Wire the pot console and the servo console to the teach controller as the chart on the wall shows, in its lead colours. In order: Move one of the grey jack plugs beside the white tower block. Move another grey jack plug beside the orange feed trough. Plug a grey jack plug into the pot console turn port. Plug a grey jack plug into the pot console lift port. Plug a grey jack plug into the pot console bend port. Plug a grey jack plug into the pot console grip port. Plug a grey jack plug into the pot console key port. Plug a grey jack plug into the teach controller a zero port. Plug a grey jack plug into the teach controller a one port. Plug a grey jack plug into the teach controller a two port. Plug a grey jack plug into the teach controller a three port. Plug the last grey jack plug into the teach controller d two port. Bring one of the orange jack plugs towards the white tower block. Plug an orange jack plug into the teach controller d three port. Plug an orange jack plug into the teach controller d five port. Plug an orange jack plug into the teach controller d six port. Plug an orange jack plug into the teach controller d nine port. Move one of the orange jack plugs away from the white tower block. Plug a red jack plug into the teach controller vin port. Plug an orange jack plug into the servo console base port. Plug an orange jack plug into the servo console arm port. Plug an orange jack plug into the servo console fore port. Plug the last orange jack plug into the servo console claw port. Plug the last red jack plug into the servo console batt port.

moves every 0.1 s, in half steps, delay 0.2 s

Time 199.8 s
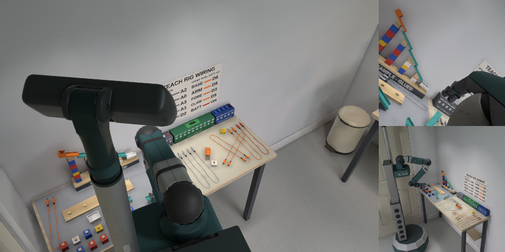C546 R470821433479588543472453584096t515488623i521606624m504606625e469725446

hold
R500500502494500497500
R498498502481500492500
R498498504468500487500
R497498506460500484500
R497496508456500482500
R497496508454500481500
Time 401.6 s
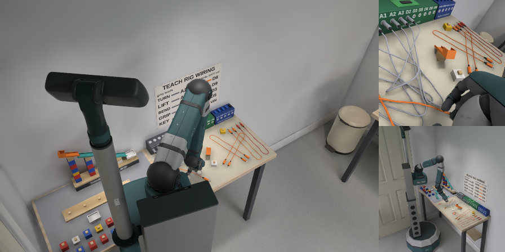C546 R503846500461592499573532561013t518527606i517567608m506543574e510703489

R390482504478520522500
R388482504476520519500
R386480504475518515500
R388480502475518511500
R388482502474518505500
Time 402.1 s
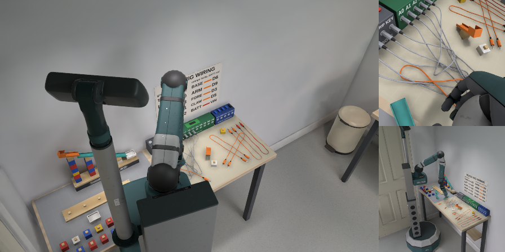C546 R474841500444582490574555539013t518527606i517567608m506543574e486695489

R400482503476516503500
R418486501482512498500
R446490502488508497500
hold
R496498502
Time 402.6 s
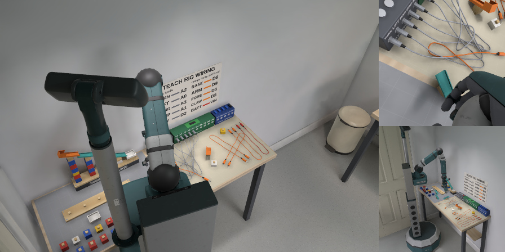C546 R454838500442580483577560521013t518527606i517567608m506543574e467691485

hold
R500500500
B500500496
B499500487
B497500474
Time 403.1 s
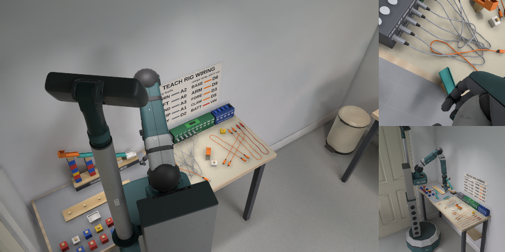C546 R454837500442580483577560520013t518527606i517567608m506543574e466691485

R502500500 B495500461
B494500449
R502500500500502500500 B494500439
R502500502 B493500431
B492501425
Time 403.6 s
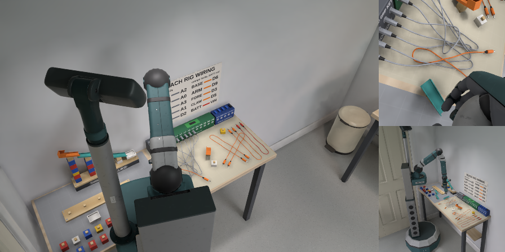C546 R469837501440580492579560508013t518527606i517567608m506543574e479691485

B491501422
B491501421
B492501422
R500500500 B492501425
B492501432
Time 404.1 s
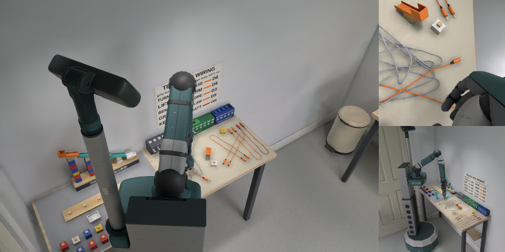C546 R501837498441580511578560483013t518527606i517567608m506543574e504691480

B493500439
B495500448
R498500501 B496500460
B497500473
R497500500 B498500486
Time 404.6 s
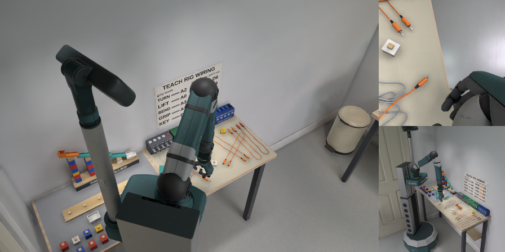C546 R520837491444580522573560468013t518527606i517567608m506543574e520691471

R497500500 B500500492
R499500501500498500500 B504500487
B508500474
R503502500500500500500 B511500461
R503502500 B514499449
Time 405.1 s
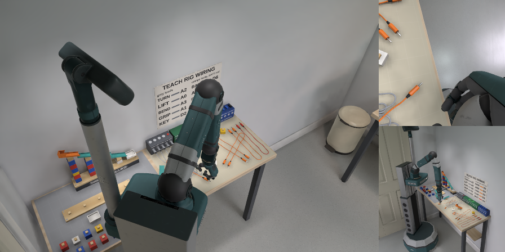C546 R526837490445580526571560464013t518527606i517567608m506543574e525691471

B517499439
B519499431
R503500500 B521499426
B522499422
B522498421
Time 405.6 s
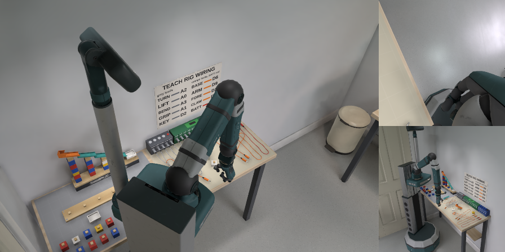C546 R553838486453580538561560448013t518527606i517567608m506543574e545691468

B522498422
B521499426
B519499433
B517499440
B514499450
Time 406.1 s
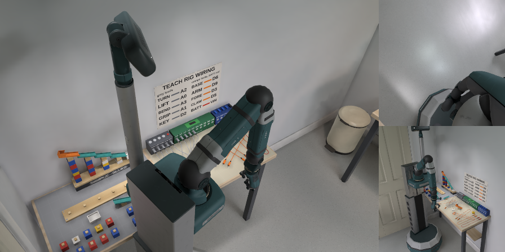C546 R580838476465580549545560434013t518527606i517567608m506543574e568691460

B511499462
R498500502 B507500475
B503500488
R498498502
hold
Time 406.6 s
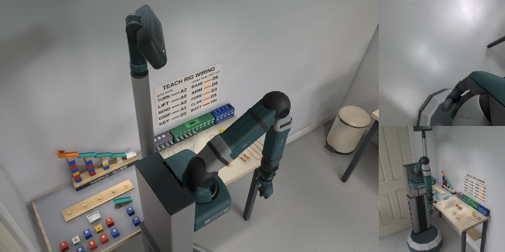C546 R590838470470580552538560430013t518527606i517567608m506543574e578691454

hold
hold
R472500512497504506500
R442500529492510511500
R416500543486516516500
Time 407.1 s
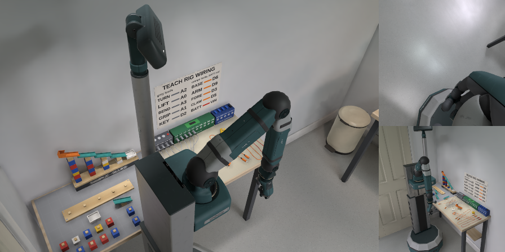C546 R587837471470580552536560429013t518527606i517567608m506543574e577691455

R401498549478522517500
R392498552472524516500
R392498552464524511500
R392498552459522505500
R394498550458520498500
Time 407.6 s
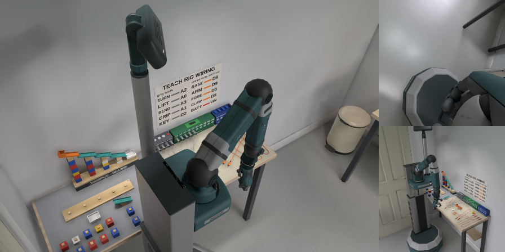C546 R561837484468586540514546412013t518527606i517567608m506543574e561691475

R396506553457516490500
R398520551458512484500
R407544548464506481500
R420562542472502480500
R439568532482498485500
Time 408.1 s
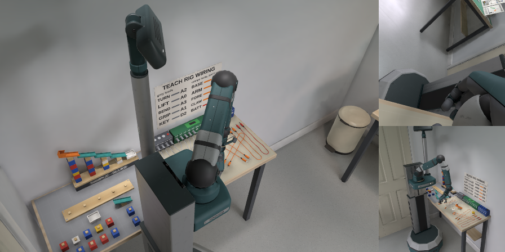C546 R531844497484599506504507400013t518527606i517567608m506543574e533702496

R459562521489498490500
R483538510497498496500
R497514504
hold
hold
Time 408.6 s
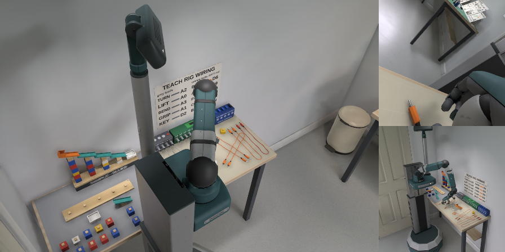C546 R524854501491600499506500400013t518527606i517567608m506543574e522717504

hold
hold
hold
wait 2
R510524497500504500500t500502500i500498500
R521550495500508500500t500504499i501496499m500500498
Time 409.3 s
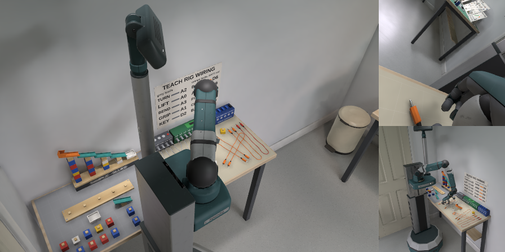C546 R524854501490600499506500400013t518527606i517567608m506543574e522717504

R519558494t500501500i500499500m500501500
R512552498500504500500
R504534499m500500501
R500516498t500503500i500495500
Rt500504500
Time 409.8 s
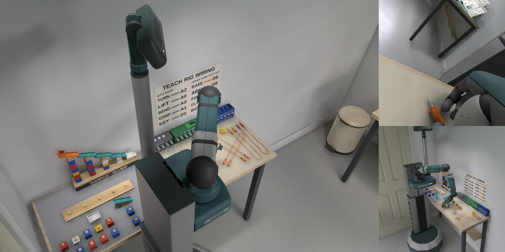C546 R528866500490600499501499400011t518529606i517565608m507544574e526729506

R498502500t500504500
R496502501502498500500t500503500i500496501
R496502501i500496501
R496502501t500502500i500496501
Rt500500499i500499500
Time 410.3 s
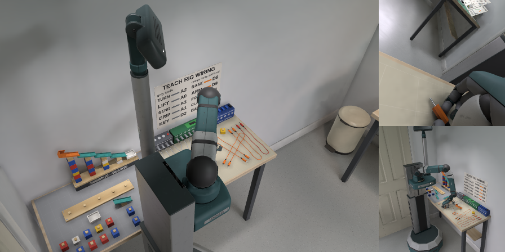C546 R527867500490600500502500400003t517533606i518558607m507543574e525729506

Rt501507496i501494497m500500498
Rt502513492i502489493m500500497
Rt502514493i503488493m500500497
Rt502514493i503487493m500500497
Rt502513494m500500497
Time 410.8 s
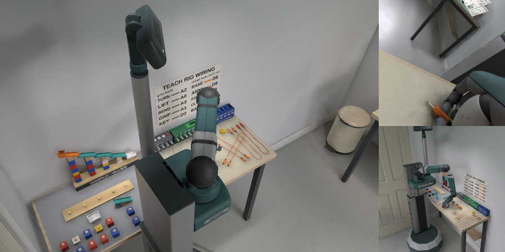C546 R527867500491600500502500400000t518536604i519556606m507543571e525729506

Rm500500497
R500498500m500500497
Rm500500497
R500498500
R502496500m500500497
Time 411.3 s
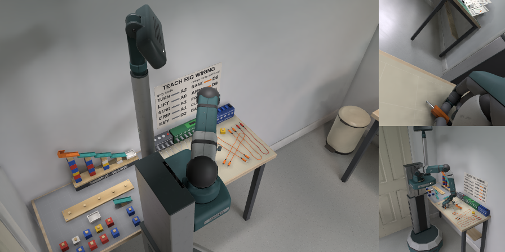C546 R527867500491600500502500400000t517536605i519556606m507543566e525728506

R502488500
R500464502502496502500
R497438508503492506500m500501498
R497416520508482513500
R498408532511472520500
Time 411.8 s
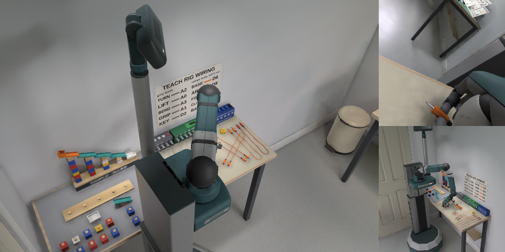C546 R527857501487599502506502400000t517536605i519556606m507544563e525721504

R494420542517464522500
R492438547519458525500
R490458547519454525500
R491472549519452525500
R491480549519452523500
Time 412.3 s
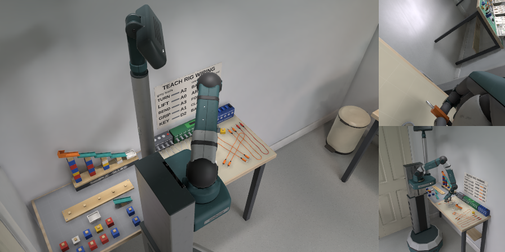C546 R524840513465593508539523411000t517536605i519556606m507544563e524703498

R489484549519452521500
R489486549520452519500
R489488549520450517500
R489488549520450517500
R489488551520448515500
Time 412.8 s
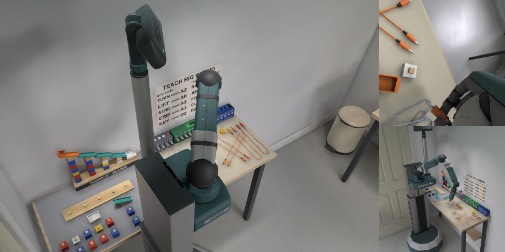C546 R520836526446584503567545441000t517536605i519556606m507544563e524700496

R489490551518448513500
R491492553519448511500
R495498556519448511500
R502506563519448509500
R511520570519448507500
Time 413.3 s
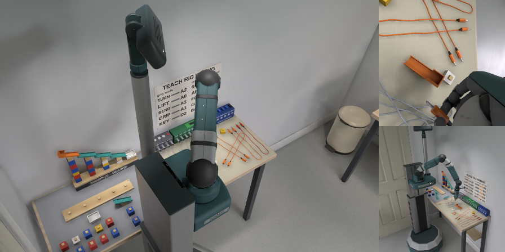C546 R518834538439579490579559481000t517536605i519556606m507544563e523701497

R518534575520450505500
R528548580520454503500
R533558581518458500500
R532562579516462500500
R524562574514466498500
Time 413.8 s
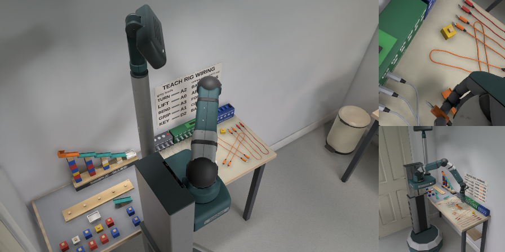C546 R523843558443579476575561525000t517536605i519556606m507544563e526716503

R506558561510476499500
R492548547506486499500
R491528525
R497510508
hold
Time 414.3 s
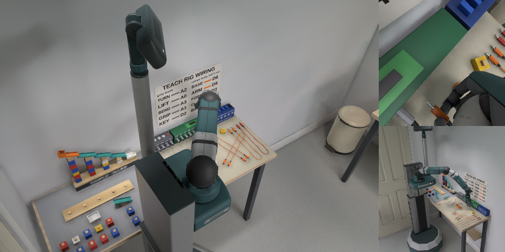C546 R525856572449581470568559544000t517536605i519556606m507544563e526737507

hold
hold
hold
R493504505506496499500
R488508511508492499500
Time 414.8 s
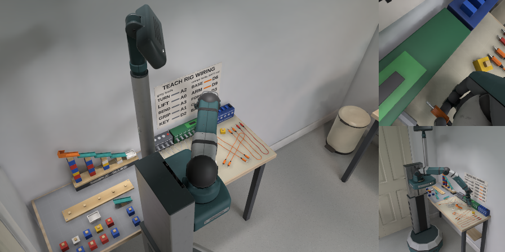C546 R525857572449581471568558544000t517536605i519556606m507544563e526737507

R486506514506492499500
R488502517504494499500
R490502515
R490502513
R493500507500500500500
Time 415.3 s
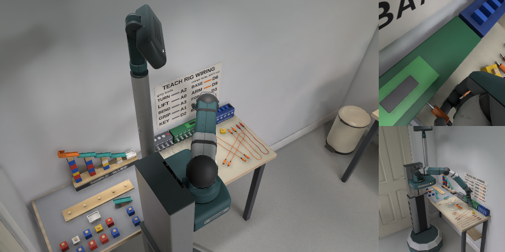C546 R522858575451583472566556550000t517536605i519556606m507544563e524739507

hold
hold
R500498502
hold
R498498502
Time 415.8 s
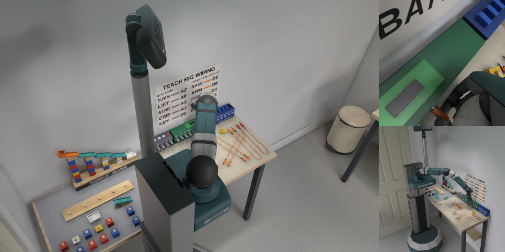C546 R521858576451583473566556550000t517536605i519556606m507544563e524740507

R495498505500502500500
R490498511
R490498515500502500500
R490498517
R490498513
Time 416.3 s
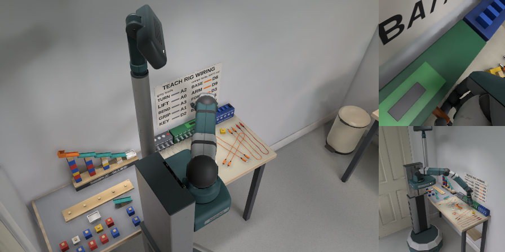C546 R521858578450583473567556549000t516536605i519556607m507544563e524742507

R493498509t504513494i503486492m500501500
R495498509
hold
hold
R500498502
R503498496t504510496i502490494
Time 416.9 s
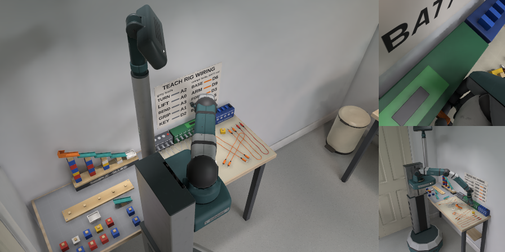C546 R520858578450583473567556549000t516536605i519556607m507545563e523743507

Rt501503498i501496498
R502496500t499499500i500501500
R512484502500502500500t499497500i500503500
R522470499500506500500t499495500i499504499
R538454485498512502500t500493500i499508499m500499505
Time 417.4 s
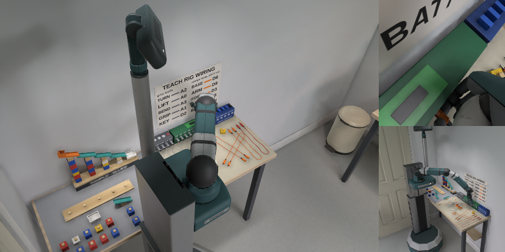C546 R521857578450583474567556549002t517534606i519558608m507545563e524741507

R547450468494522501500t501495501i499506501m500498507
R540462455490534503500m500498507
R527480447485544504500m499500506
R520492444483550504500m499500505
R516498442482552502500
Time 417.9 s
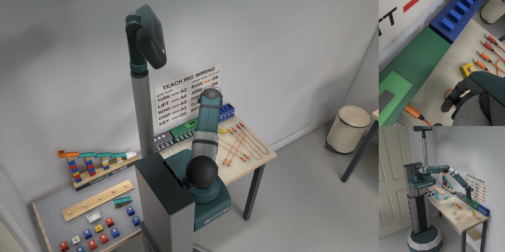C546 R530847571445581480574559532011t517528606i517565608m507543570e529726505

R514500441482552502500m500500502
R514498443482552500500
R513498445482550498500
R511498445482550498500
R510500443480550495500
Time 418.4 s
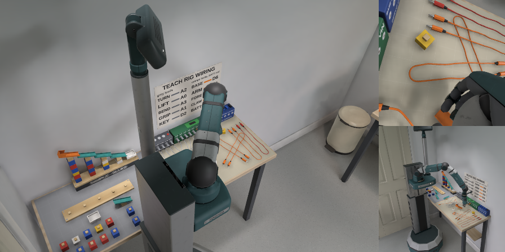C546 R534846556438579498578560481011t517528606i517565608m506543574e532719503

R509498445480548495500
R509498451483542494500
R507498461485534494500
R503498478490520497500
hold
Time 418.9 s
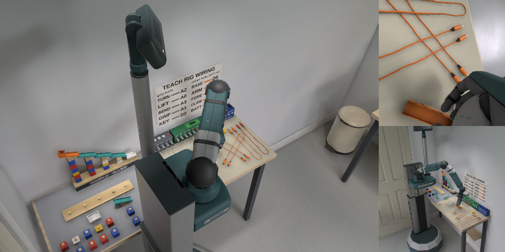C546 R537846544443582510566552445011t517528606i517565608m506543574e534715501

hold
R500500500500500500500
B501500499
B508500499
B521500500
